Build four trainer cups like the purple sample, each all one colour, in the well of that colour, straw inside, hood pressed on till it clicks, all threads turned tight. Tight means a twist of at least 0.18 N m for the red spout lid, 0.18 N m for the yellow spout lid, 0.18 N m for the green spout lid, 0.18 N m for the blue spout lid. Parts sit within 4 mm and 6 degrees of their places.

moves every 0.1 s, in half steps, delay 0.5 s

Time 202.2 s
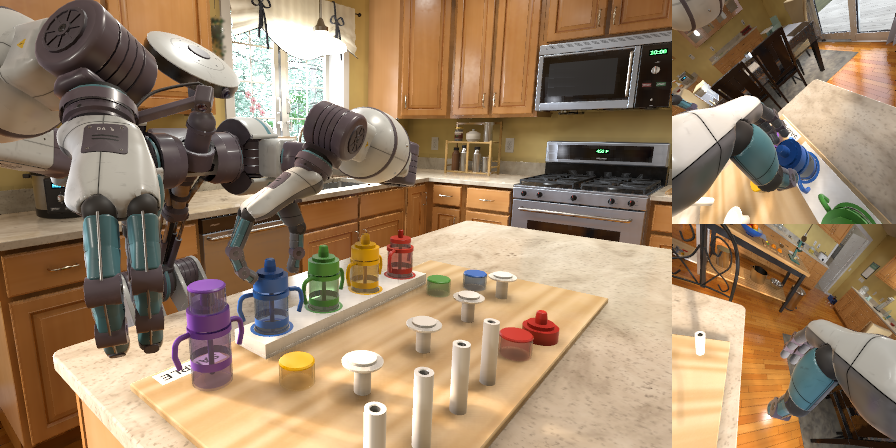C512 R457535342501600499533499406080t521508654i534609655m509608655e340491410 L474553429501600500576499565061t521483653i534400654m509403654e540518545

L500500500497422500500
L497500500499418499500
L497500497501414499500e472460457
L499500499501408499500
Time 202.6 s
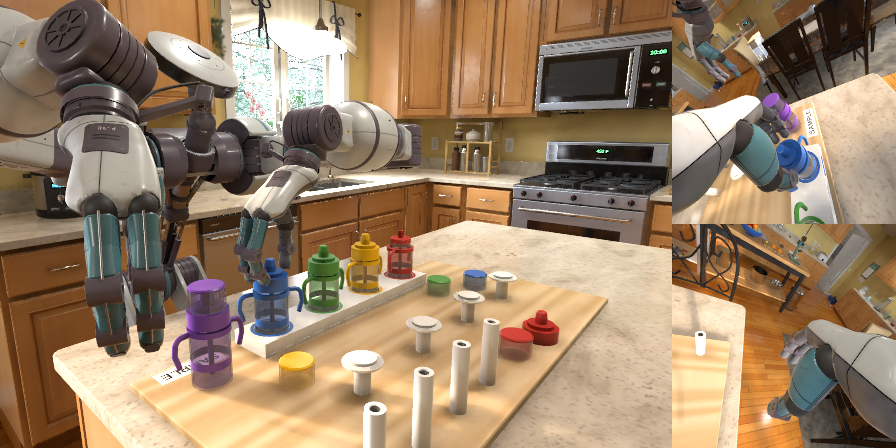C512 R457535342501600499533499406080t521508654i534609655m509608655e340491410 L474553429501600500530500596061t521483653i534402654m509402654e543508551

L499500499500402497500e447464425
L499500499500398497500
Re500500500 L499500499501396496500e427468411
L497502500503394497500e413426417
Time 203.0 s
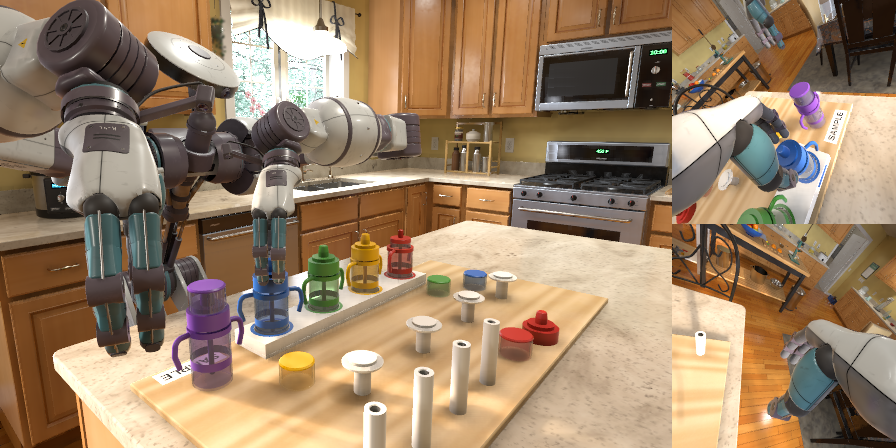C512 R457535342501600499533499406080t521508654i534609655m509608655e340491410 L474553429499600500471500596060t521482653i534402654m509402654e540501546

L497500497504394496500e393382426
L500496497504394496500e401420430
L500496500503396497500
L500500500503404500500e446524443
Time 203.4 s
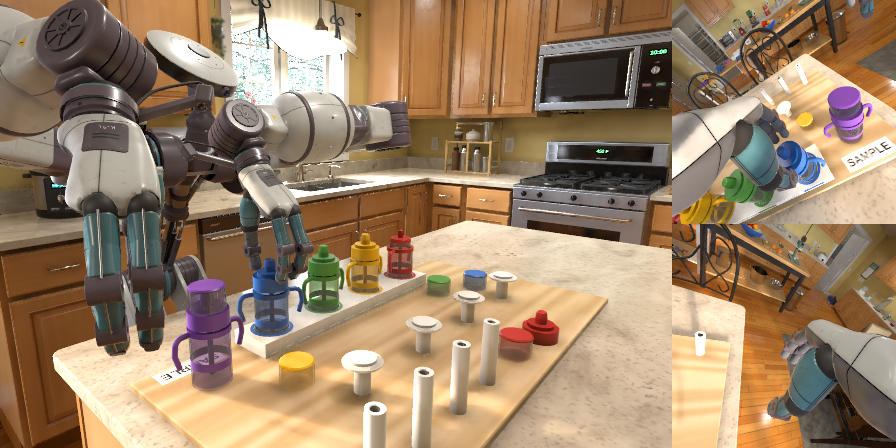C512 R457535342501600499533499406080t521508654i534609655m509608655e340491410 L474553429499600498414500551060t521482653i534402654m509402654e528496531

L503500500504416498500e448504456
L501500499504442498500e458490471
L497498500501474499500
hold
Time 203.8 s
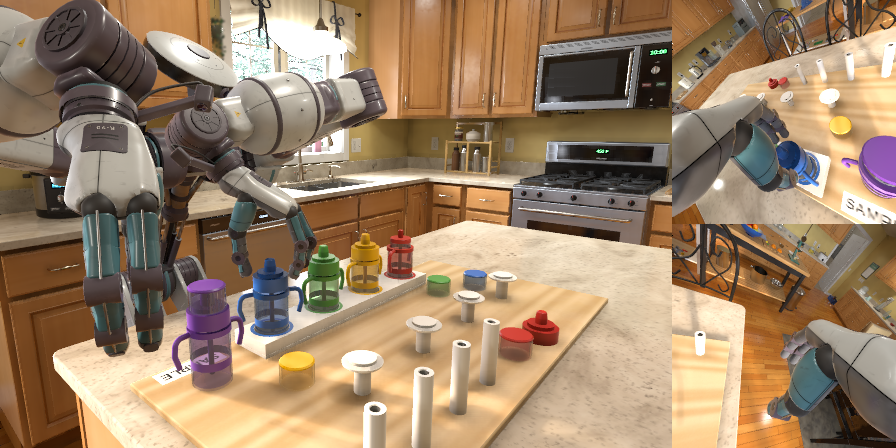C512 R457535342501600499533499406080t521508654i534609655m509608655e340491410 L473552429500600498403499477060t521482653i534402654m509402654e511482517

hold
hold
L500510500t500496500i500504500m500503500
L496518502t500495500i500505500m500504500
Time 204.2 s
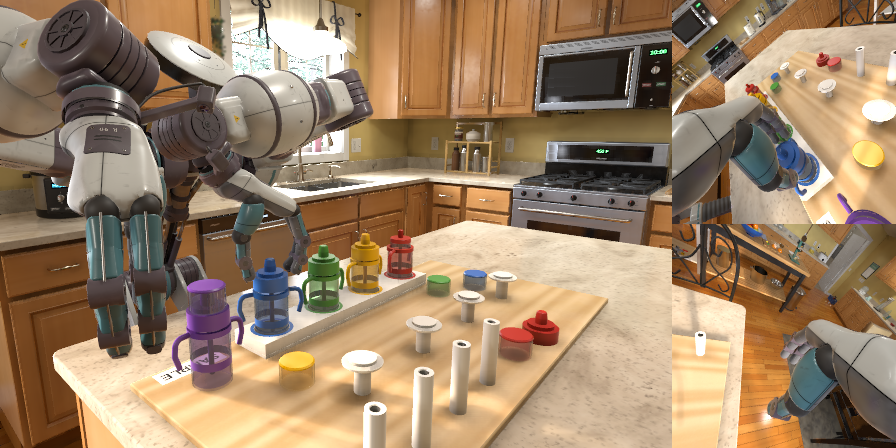C512 R458535342501600499533499406080t521508654i534609655m509608655e340491410 L474553429500600499421499438060t521482653i534402654m509402654e503483511

L496516502i500505500m500504500
L499508501t500501500i500505500m500504501
Lt500494500i499503500m500502500
L500504500500502500500t501479497i499508499m500507498
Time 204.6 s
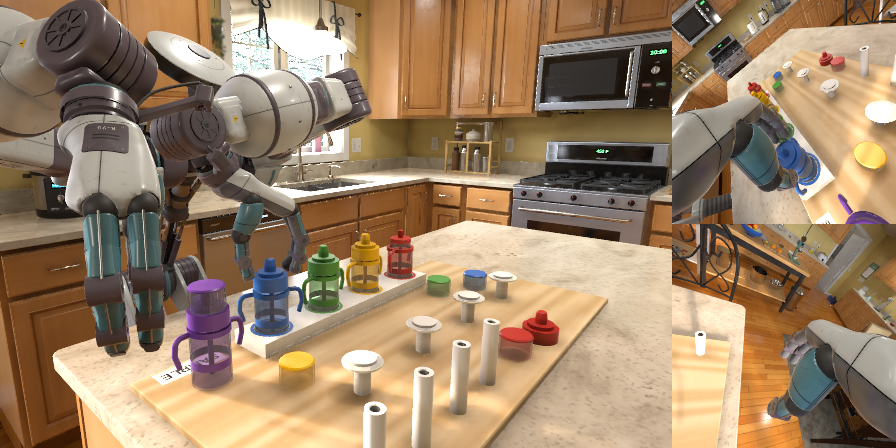C512 R457535342501600499533499406080t521508654i534609655m509608655e340491410 L474553429501600499421500438059t521481653i534403654m509402654e503483511

L500506500500516500500t503466492i498514497m500513496
L500508500500534500500t503464490i498516496m499515495
L499510501500562500500t503463490i498519496m499518495e533506523
L501510501500584500500t502464490e549504538
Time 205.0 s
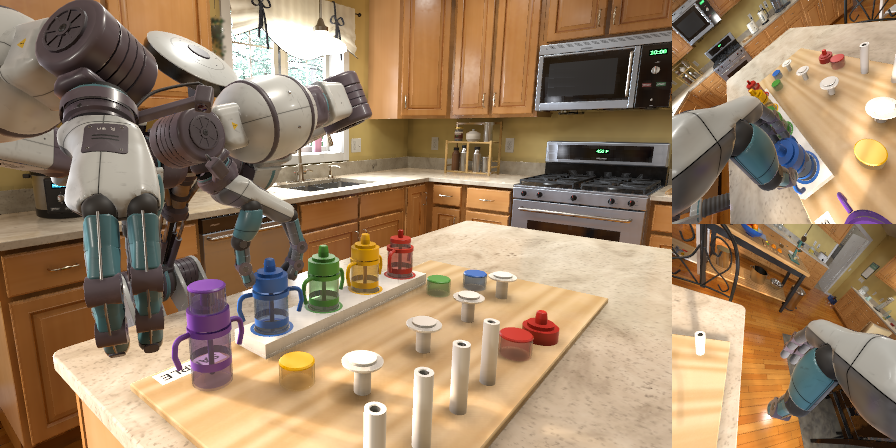C512 R457535342501600499533499406080t521508654i534609655m509608655e340491410 L473555430501600499421500438053t521480653i534407655m509406655e504484510

L501512501500596500500e549478553
L501512501500598500500e552472561
L500512503500598500500e567496569
L501512501499596501500
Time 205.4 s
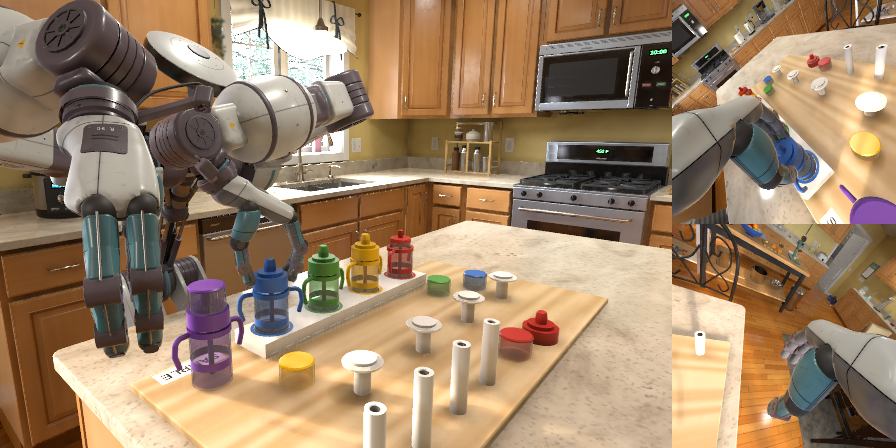C512 R457535342501600499533499406080t521508654i534609655m509608655e340491410 L473556429501600499408500460049t522476653i533407654m508406654e507484513

L501512501500596503500
L501512501500598503500e571528579
L501512501499598501500e570532583
L501512501499596501500e563536579
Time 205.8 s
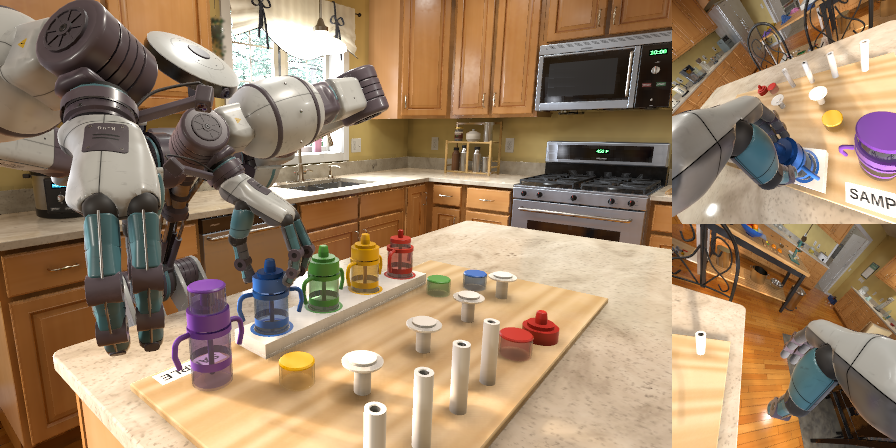C512 R457535342501600499533499406080t521508654i534609655m509608655e340491410 L473556429502600500404502529049t522476653i534407654m508406654e518480525

L501512501500590503500e551540565
L503512500500584503500e541546550
L503512500500580503500e532548536
L503512500500574503500e525552523
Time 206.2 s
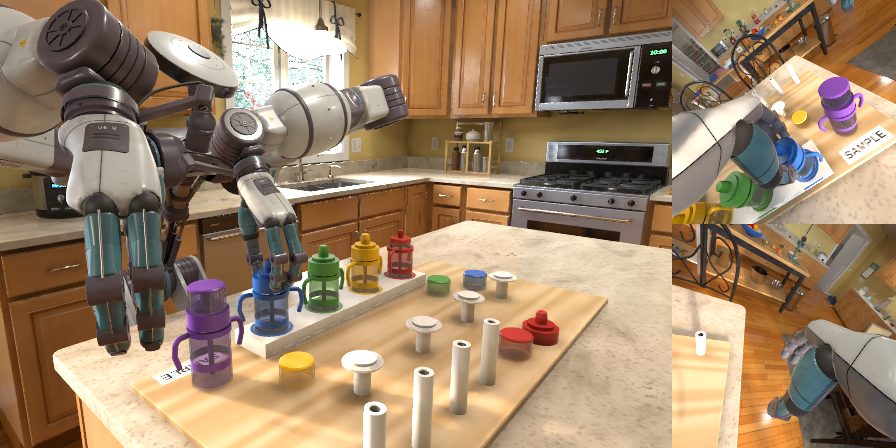C512 R457535342501600499533499406080t521508654i534609655m509608655e340491410 L473556430502600500446501584049t521476653i533407654m508406654e532484540

L503512500500570503500e519554512
Re501506499 L503512500502568504500e513562501
L501512499502566504500e505564489
L501512499501546501500
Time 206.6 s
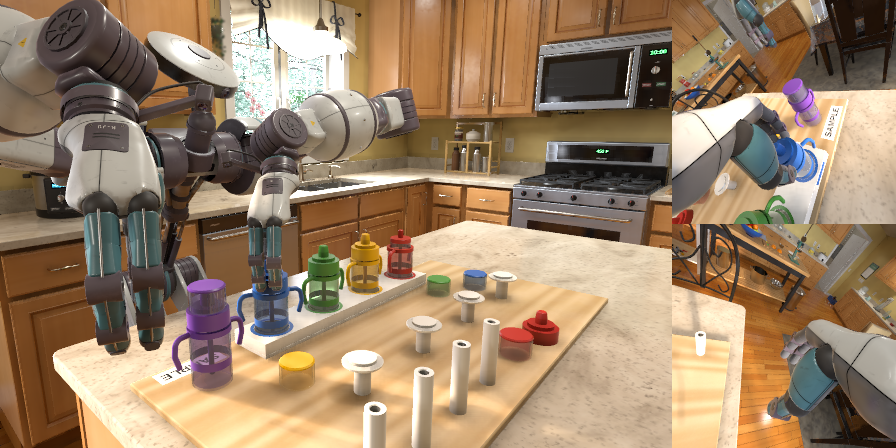C512 R457535342501600499533499406080t521508654i534609655m509608655e340491410 L474556430502600499506501600049t521476653i533407654m508406654e540491551

L500512500501520501500
L500512500
hold
Lt502469492i499516497m500516496
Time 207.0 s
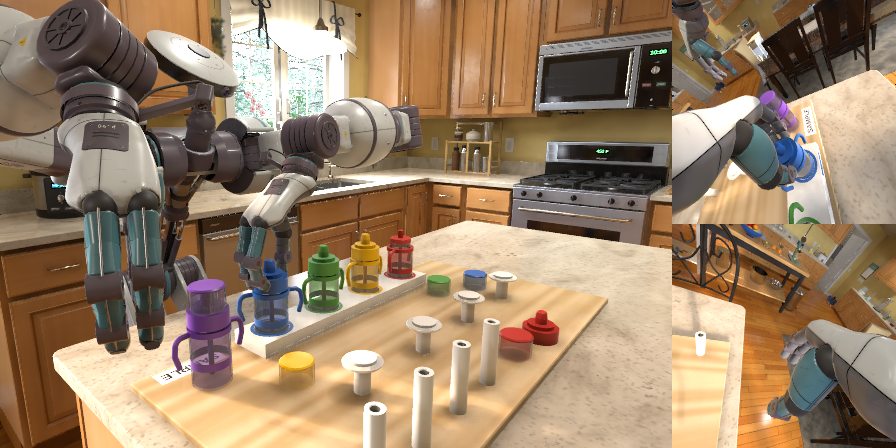C512 R457535342501600499533499406080t521508654i534609655m509608655e340491410 L474556430501600499553501585049t521476653i533407654m508406654e542502551

L500508500t501487498i499507499m500507499
L500502500500498500500t500501500i499500500m499500500
Li500499500m500499500
L500506500i500499500
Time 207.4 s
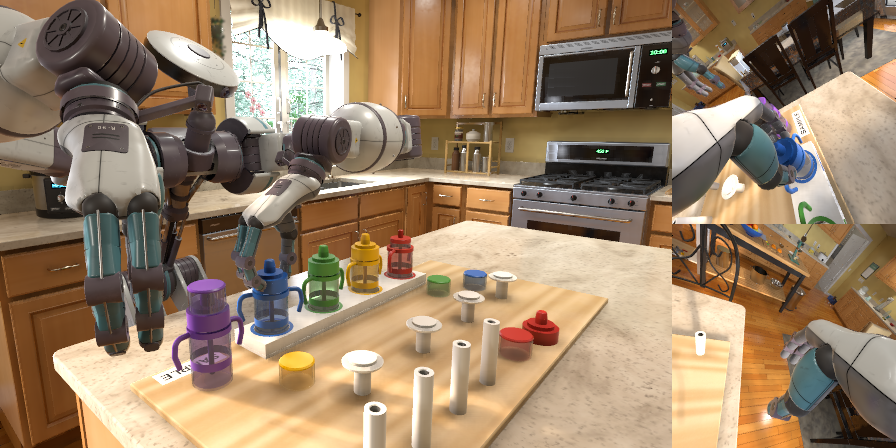C512 R457535342501600499533499406080t521508654i534609655m509608655e340491410 L474556430500600499560501580049t521476653i534408654m508406654e542505550

L500504500t500499500i500499500m500499500
L500498500t500501500i500498500m500498500
L500486500500488500500t501505500i500495500m500495500
L500476500500470500500t501505500i500495500
L500480500500452500500t501503500i500498500m501498500e493436510
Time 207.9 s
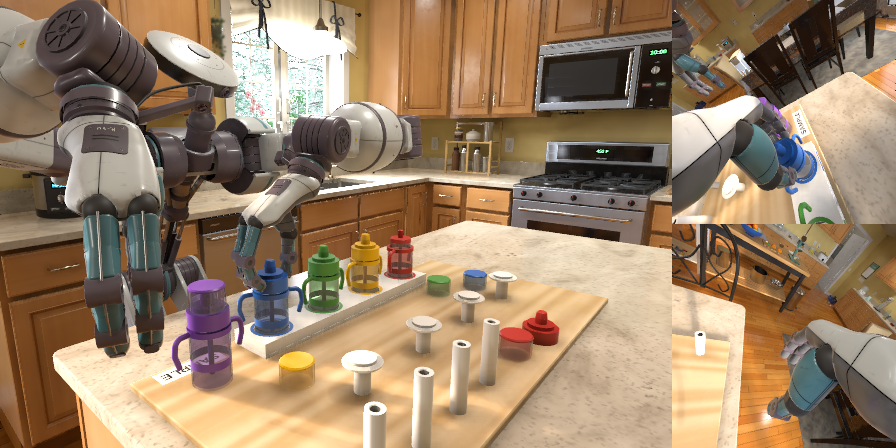C512 R457535342501600499533499406080t521508654i534609655m509608655e340491410 L474556430500600499559501581053t521479653i533406654m508405654e542504551

L499492501500440500500t501500500m501501500e489428509
L499498501500434500500t500499500e492462500
L500498500499430499500e490484488
L500500497499426499500m500501500
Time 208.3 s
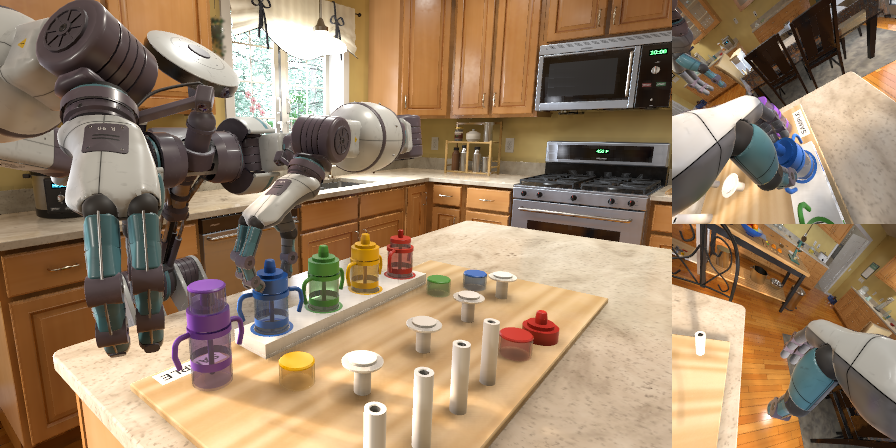C512 R458535342501600499533499406080t521508654i534609655m509608655e340491410 L474555430500600499554501584060t521482653i534402654m508401654e542501552

L500502497499446499500
L499500499500476497500
hold
hold
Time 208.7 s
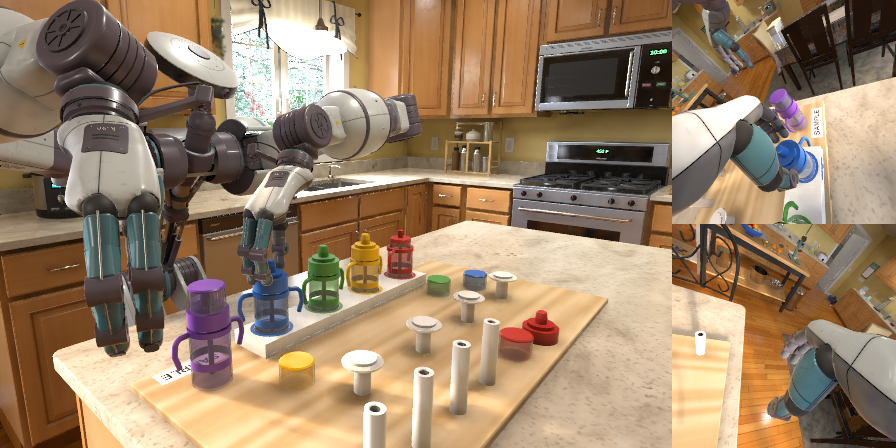C512 R457535342501600499533499406080t521508654i534609655m509608655e340491410 L474553430500600499512501599062t522483653i534401654m509401654e541492552

hold
hold
L500510500t500498500i500502500m500502500
L501520499t500495500i500505500m500505500
